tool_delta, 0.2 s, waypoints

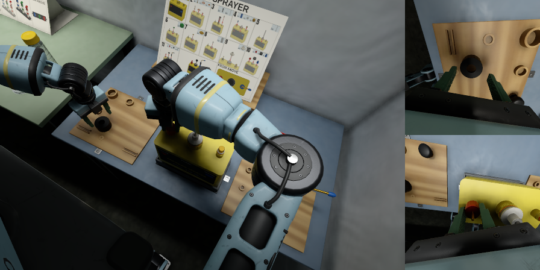R -64 567 326, 0 100 -1, 100 0 -8, 31. L -356 704 440, 0 100 -1, 65 0 76, 71. Base. Camera 769, 5 88 47, 100 -6 0

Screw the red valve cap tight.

R500500500500500553509 L500500500 B500499500
